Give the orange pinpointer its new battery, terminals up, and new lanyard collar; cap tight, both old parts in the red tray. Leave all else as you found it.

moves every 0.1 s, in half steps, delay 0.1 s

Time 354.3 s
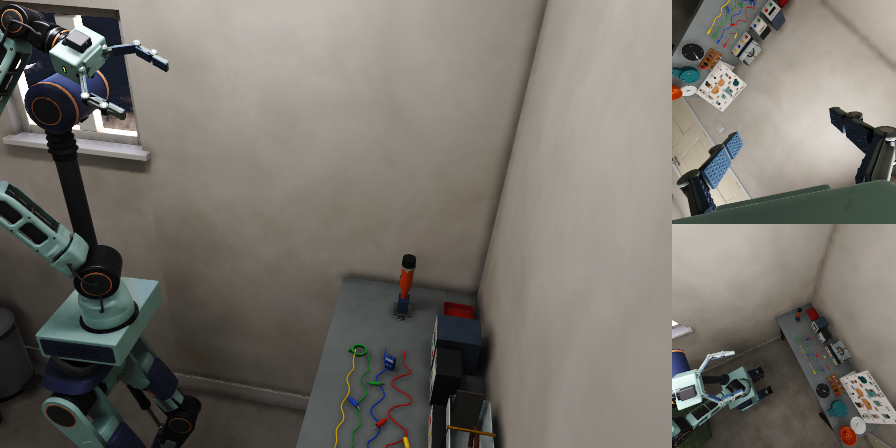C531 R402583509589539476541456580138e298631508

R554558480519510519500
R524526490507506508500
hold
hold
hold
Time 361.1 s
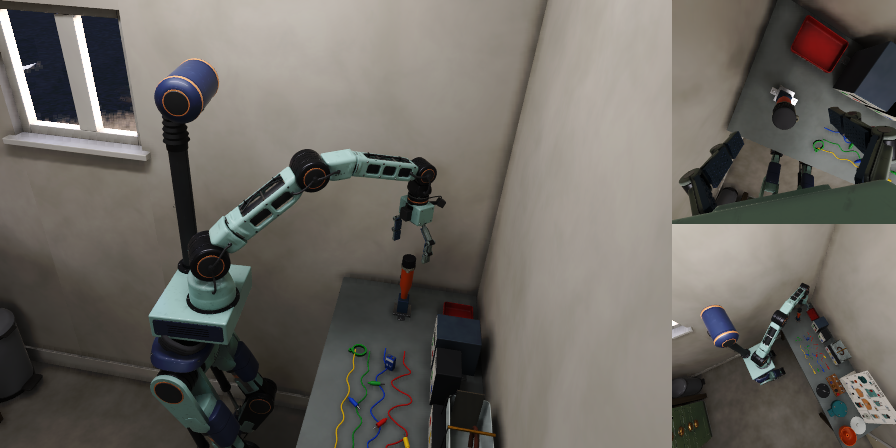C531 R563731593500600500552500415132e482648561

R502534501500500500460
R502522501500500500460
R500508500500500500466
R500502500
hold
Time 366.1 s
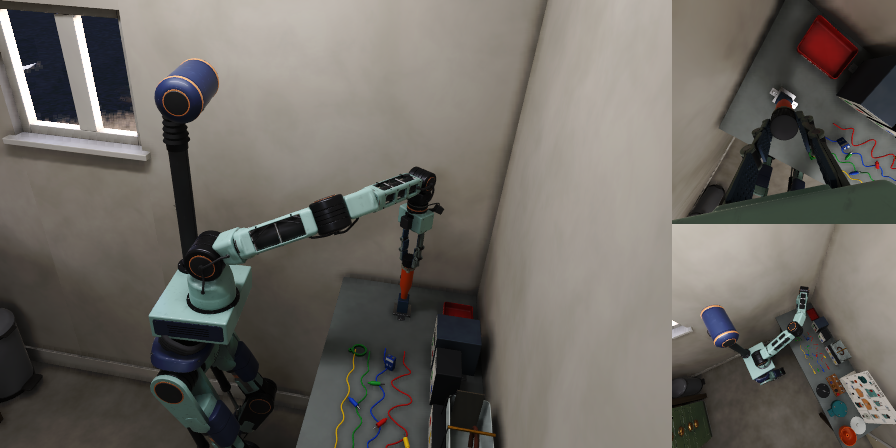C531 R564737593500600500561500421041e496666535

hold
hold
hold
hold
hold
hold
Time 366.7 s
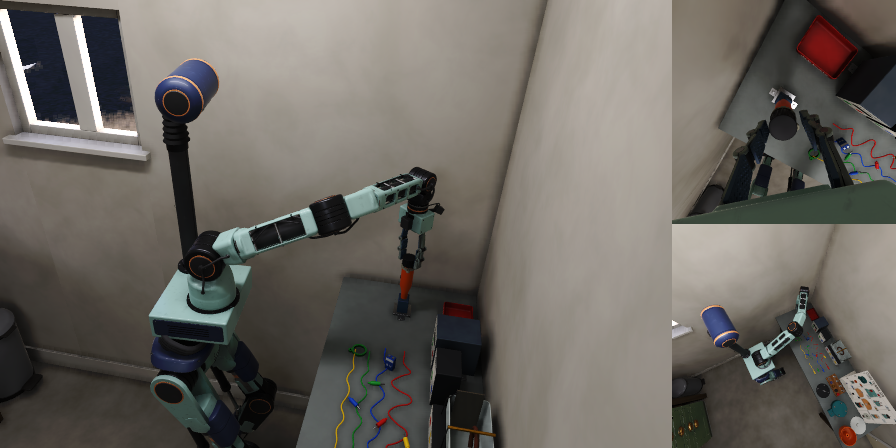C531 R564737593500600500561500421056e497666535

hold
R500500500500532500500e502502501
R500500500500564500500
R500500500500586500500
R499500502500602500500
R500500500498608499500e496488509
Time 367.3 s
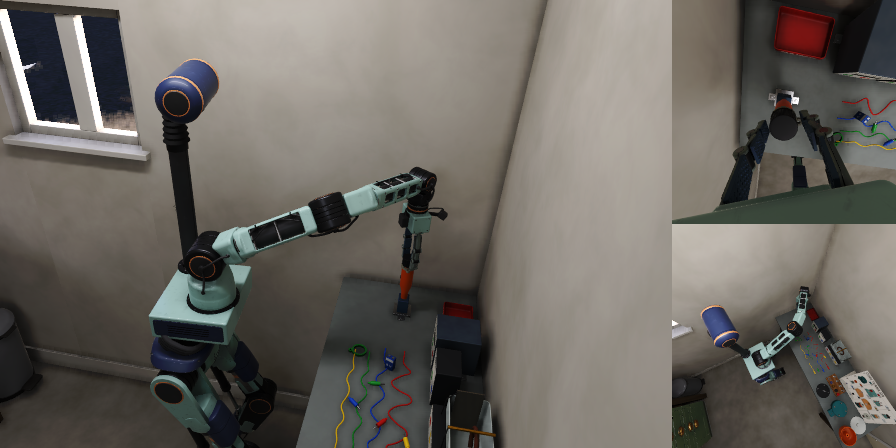C531 R564737593500600500514500401056e496665536

R500500500497610500500
R500500500500608500500
R500500500500612500500
R500500500500612500500
R500500500498608499500
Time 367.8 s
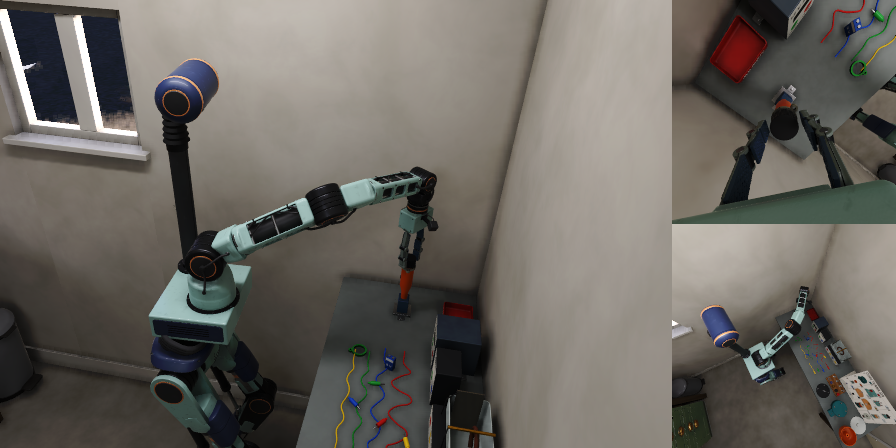C531 R564737593500600500421500439056e494661539

R500498500498608499500e493488510
R500500500500610500500
R500500500500608500500
R499500502500610500500
R499500502500610500500
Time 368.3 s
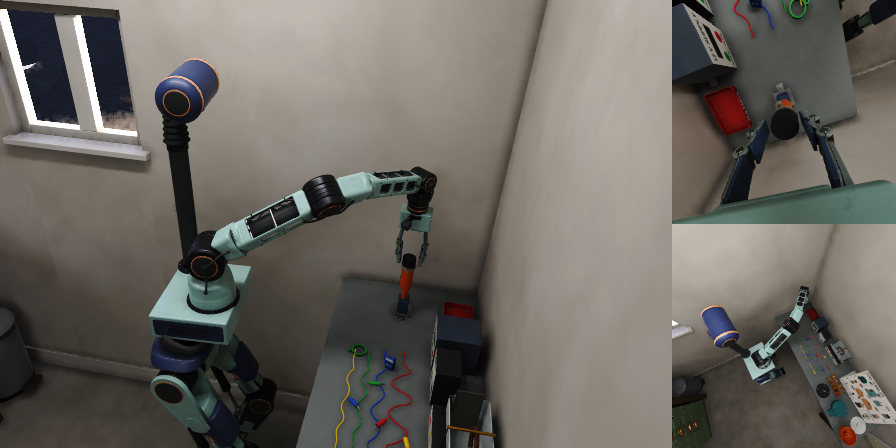C531 R564737593500600500407500536056e492658543

R500500500498610499500
R501500498498610499500e495492514
R500500500500612500500
R500498500500608500500
R500498500500610500500
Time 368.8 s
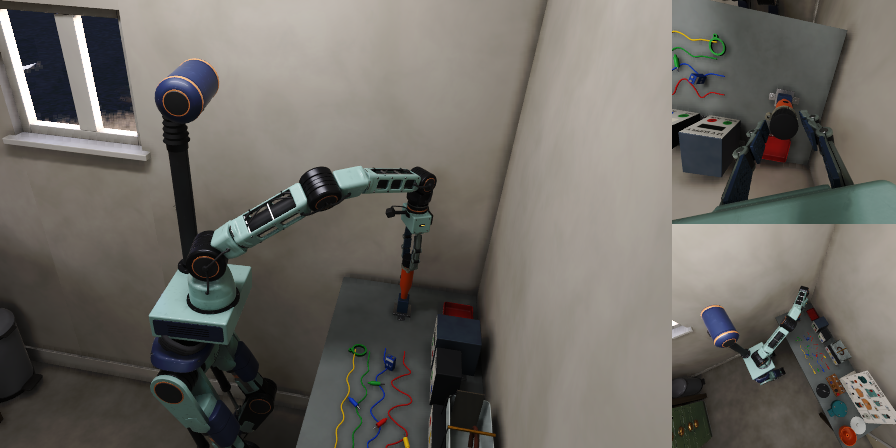C531 R564737593500600500485500599056e490655547

R500500500500610500500
R500500500498610499500
R500500500498610499500
R499500502500610500500e495496514
R500500500500608500500
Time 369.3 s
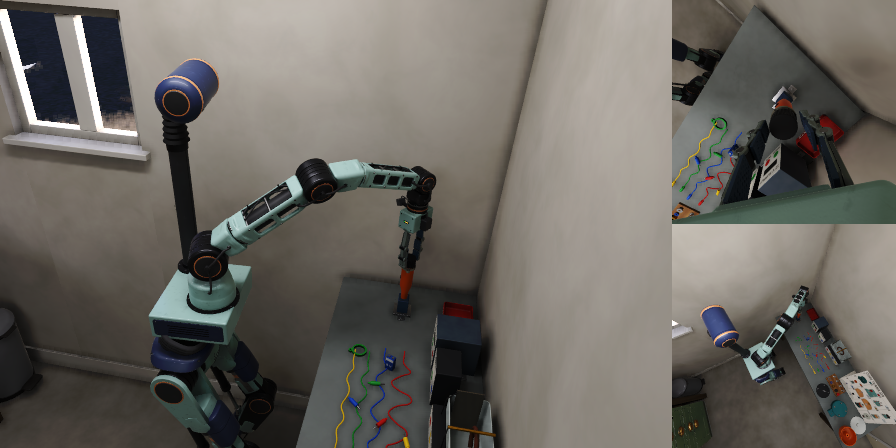C531 R564737593500600500578500563056e487652553

R501500498498610499500
R499500502498610499500
R499500502500610500500
R500500500500610500500
R500500500498604499500
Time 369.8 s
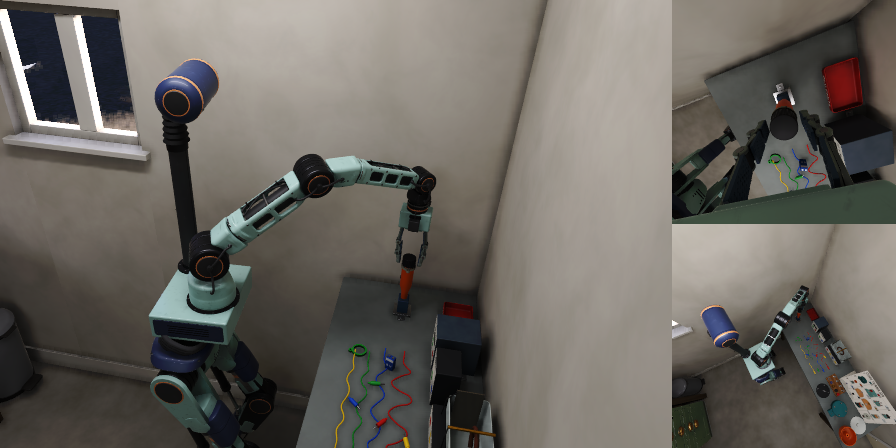C531 R564737593500600500593500464056e485651558

R500500500498594499500e496498512
R500500500500574500500
R501500498500544500500
hold
hold
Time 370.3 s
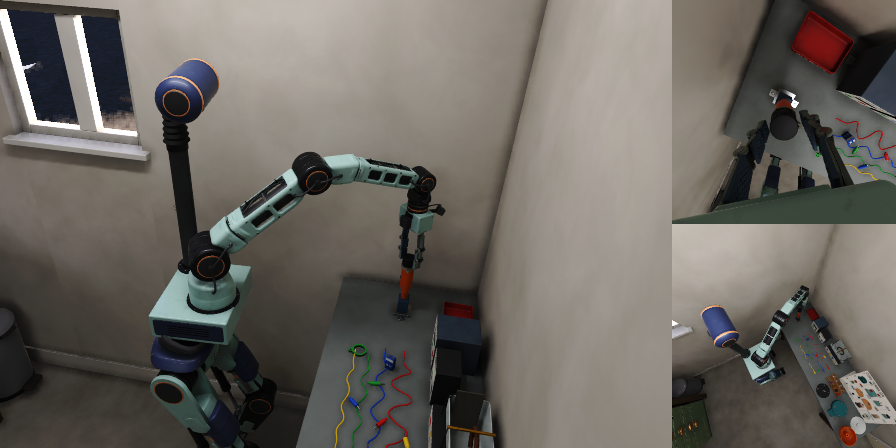C531 R564737593500600500552500414056e484650561

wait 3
R500500500500500500460
R500500500500500500460
R500500500500500500460
R500500500500500500460
R500500500500500500490
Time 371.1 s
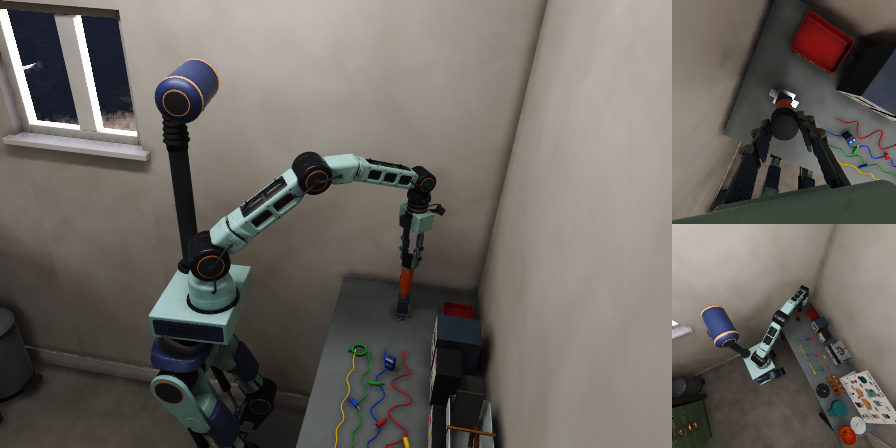C531 R564737593500600500552500415042e484650562

R500500500500500500490
R500500500500484500490
R500500500500454500500
R500500500500426500500
R500500500502404501500
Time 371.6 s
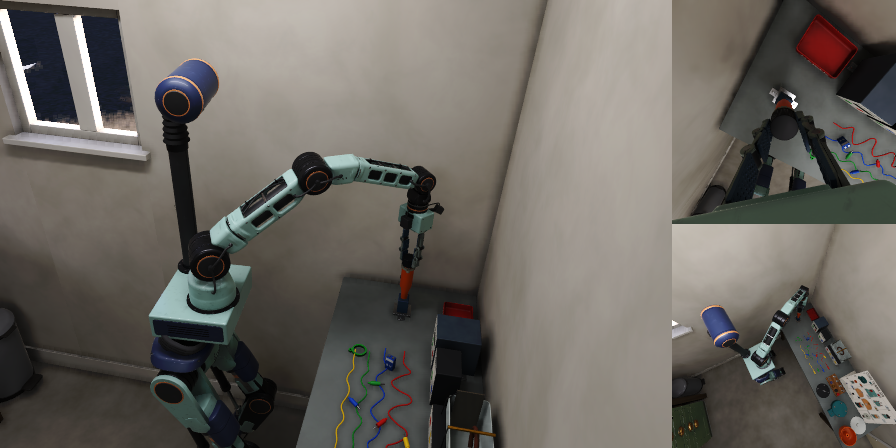C531 R564737593500600500565500424041e484650561

R500500500502394501500
R501500498502392501500
R501500498502390501500
R501500498502392501500
R501500498500392503500e513510475
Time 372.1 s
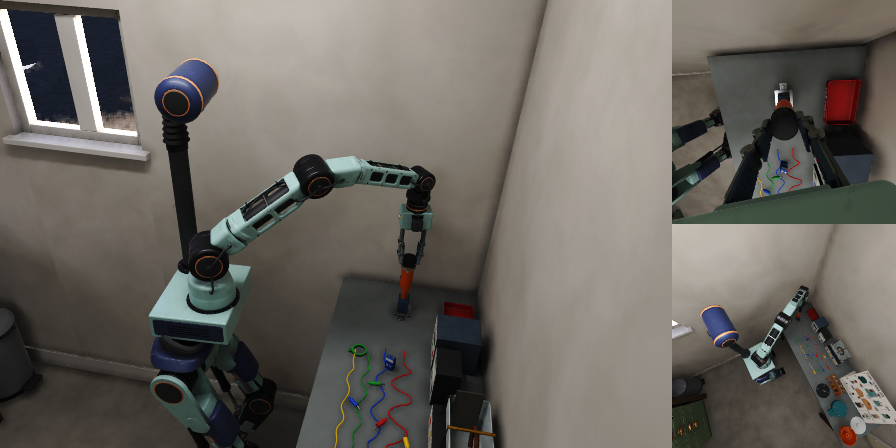C531 R564737593501600500599499512041e485651556

R501500498500388503500
R503500500500392503500
R503500500500390503500
R504500498500392503500
R503500500499392502500
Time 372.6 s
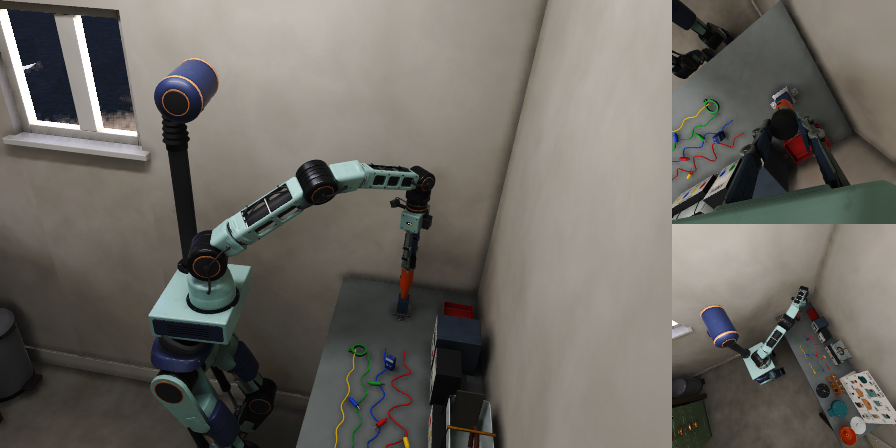C531 R563737593501600500540499592041e488652550

R503500500500390500500e513516482
R504500501500390500500
R504500501500390500500
R504500501500390500500
R504498501500390500500
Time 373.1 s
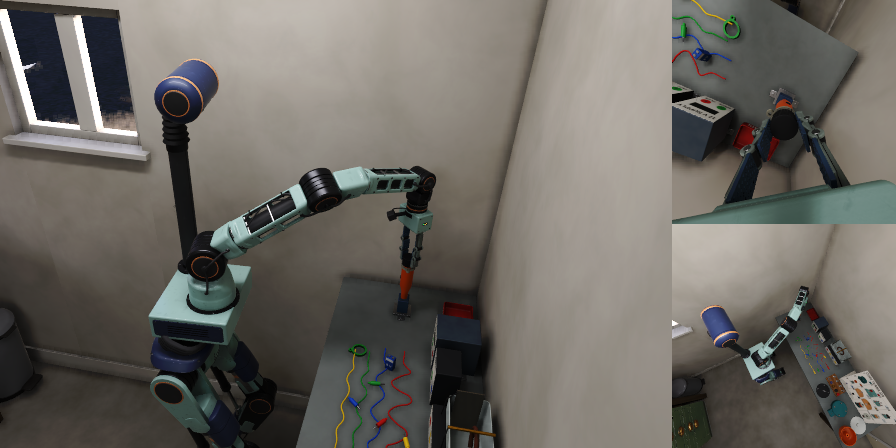C531 R563737593500600500441500581041e490655546

R503498502500392500500
R503498502500390500500e513518482
R502498501502390501500
R502498501502392501500
R502498501502390501500
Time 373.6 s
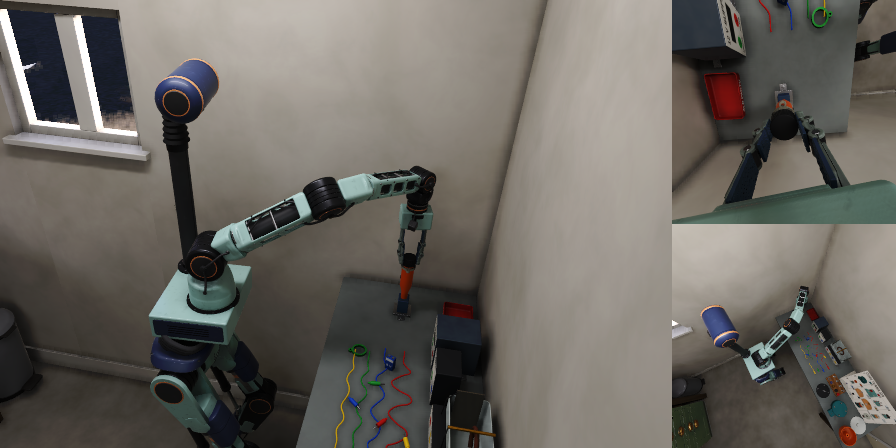C531 R564737592501600500401501490041e492659541

R502498501502390501500
R502496501500392503500
R502496501500390503500e510520493
R500496500500388503500
R500496500500388503500
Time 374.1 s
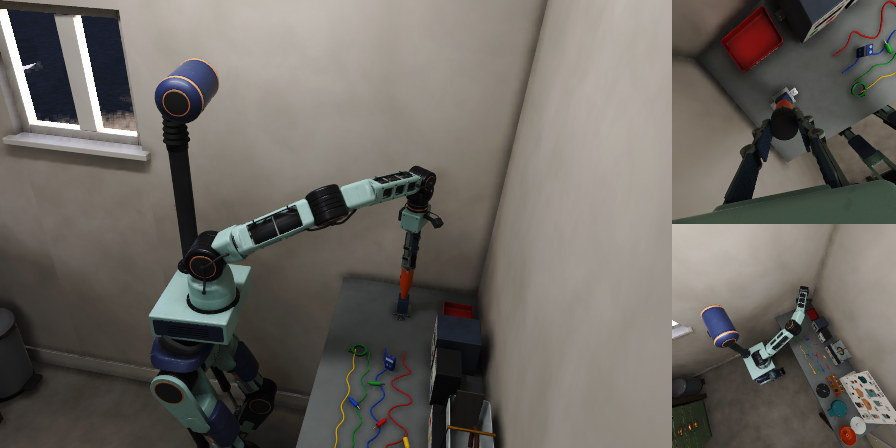C531 R564736593501600500458500409041e494662538

R500496500499392502500e510522493
R500496500500400500500
R500496500500414500500
R500494500500440500500
hold
